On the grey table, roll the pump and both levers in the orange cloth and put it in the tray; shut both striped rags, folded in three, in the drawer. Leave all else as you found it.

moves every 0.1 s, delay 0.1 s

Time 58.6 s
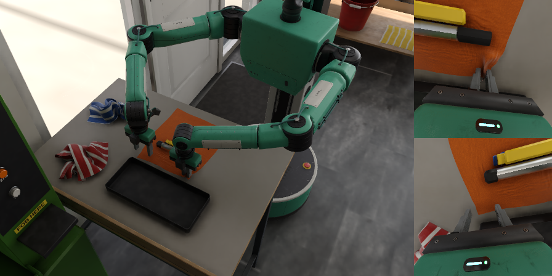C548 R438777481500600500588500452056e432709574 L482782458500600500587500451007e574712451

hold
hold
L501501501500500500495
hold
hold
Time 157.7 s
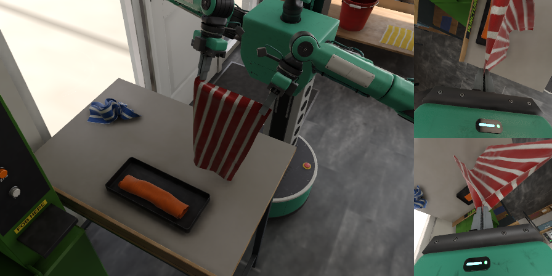C548 R498675469480591464563484424003e460646566 L542685444458585468532547583002e650673444

R503501494503483507500 L507485494496500494500
R503500494503484507500e504501492 L506485495496500494500
R503500494503485506500e504501493 L506486495496500495500
R502500496503487506500 L506488496496500496500
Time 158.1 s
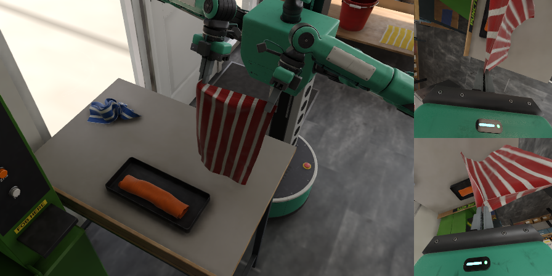C548 R499675465480591463582495444004e462647563 L545678440466586463536549579002e648668445

R501500498502490505500 L504491497497500496500
L502494499
R499499501
R499499502500500500500
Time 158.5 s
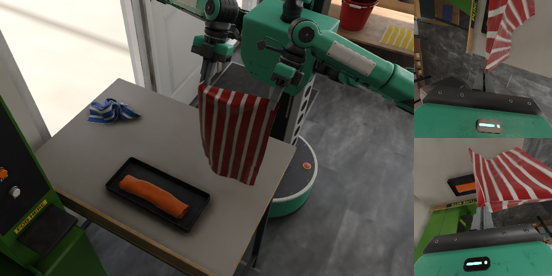C548 R500675464480591463587500451004e462647561 L546676439469586460538549578002e647666446

hold
hold
hold
hold
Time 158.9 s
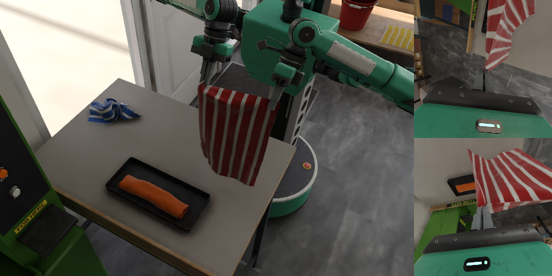C548 R500675464480591463588500452003e462647561 L546676439469586460538549578002e647666446

hold
hold
hold
hold
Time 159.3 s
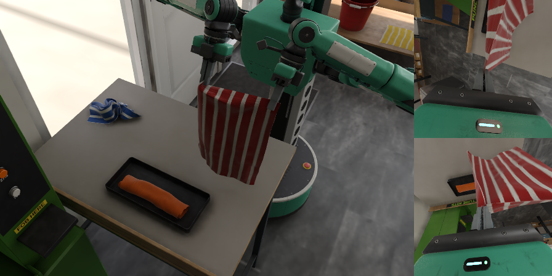C548 R500675464480591463587500452003e462647561 L546676439469586460538549578002e647666446

hold
hold
hold
hold
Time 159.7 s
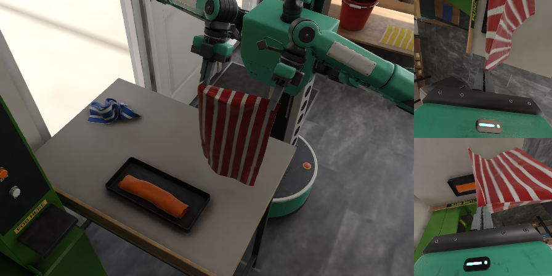C548 R500675464480591463587500451003e462647561 L546676439469586460538549578002e647666446

hold
hold
hold
hold
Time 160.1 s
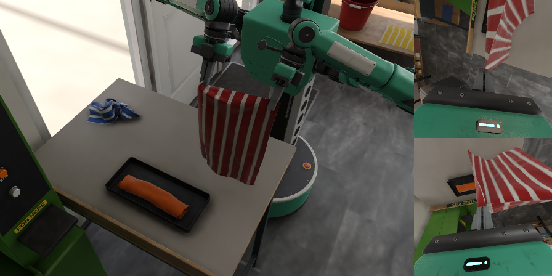C548 R500675464480591463587500451003e462647561 L546676439469586460538549578002e647666446

hold
L500499501
R499499500 L499499500 B499500500
R498499499 L498499499 B498500500
R498500498 L498499498 B496500500
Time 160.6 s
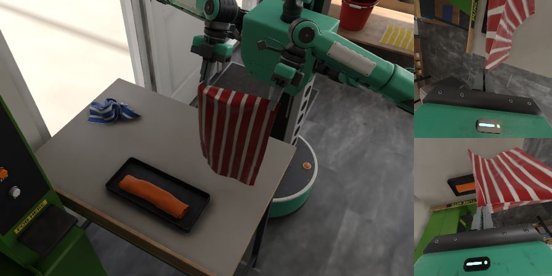C548 R499676464480591463587500451003e462647561 L546676439469586461538549578002e647666446

R497499497 L497499497 B494500500
R496499496 L496499496 B492500500
R495499495 L495498495 B490500500
R493499493 L494498493 B489500500
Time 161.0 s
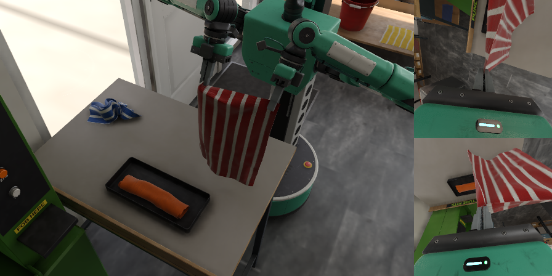C548 R500676464480591463587500452003e464648563 L546676439469587461538549578002e647666448

R492499492 L493499492 B488500500
R492499491 L492499491 B487500500
R491499490 L492499489 B486500500
R491499490 L492499489 B485500500
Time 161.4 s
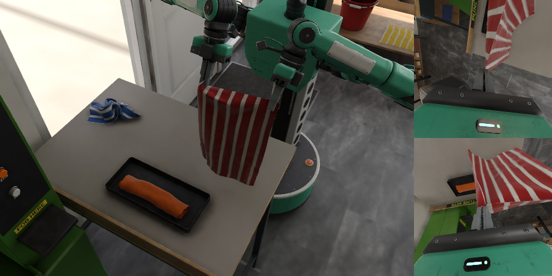C548 R500676464480591463587500451003e467649564 L546676439469587461538549578002e648666451

R491499489 L491499489 B484500500
R491499488 L490499489 B484500500
R490499489 L491499489 B484500500
R490499488 L491499488 B483500500
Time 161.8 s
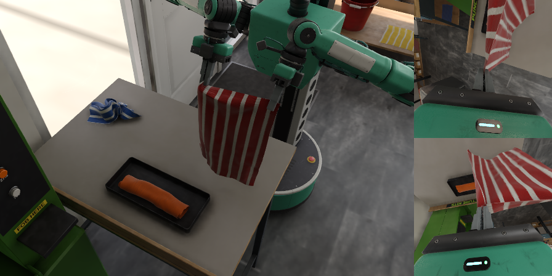C548 R499676464480591463587500451003e474651567 L546676439469586461538549578002e648667457

R490499488 L490499488 B483500500
R491499489 L491499489e490498500 B484500500
R491499490 L491499489 B485500500
R491499490 L491499489 B485500500
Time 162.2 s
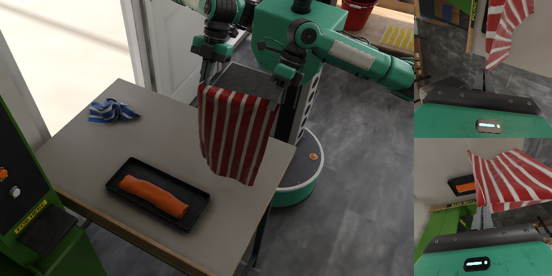C548 R500676464480591463587500451003e480652569 L546676439469586461538549578002e648666463

R491499490 L492499490 B486500500
R492499491 L493499491 B487500500
R494499492 L494499492 B488500500
R494499493 L494499494 B490500500
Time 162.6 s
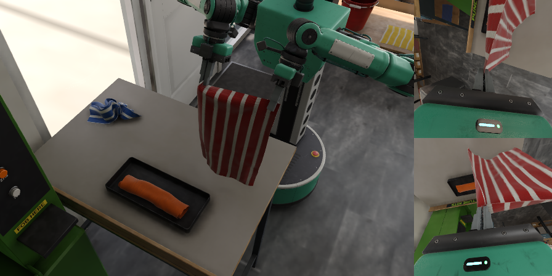C548 R500676464480591463587500451003e485654570 L546676439469586461538549578002e648667467

R495499495 L495498495 B491500500
R495499496 L496499496 B493500500
R496499498 L497499497 B494500500
R498498499500500501500 L498498498 B496500500
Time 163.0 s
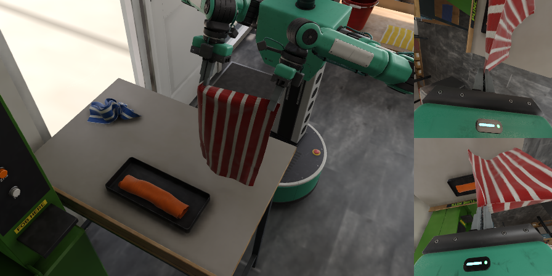C548 R499676464480591463587500451003e487654571 L546676439469586460538550578002e648667469

hold
hold
hold
hold
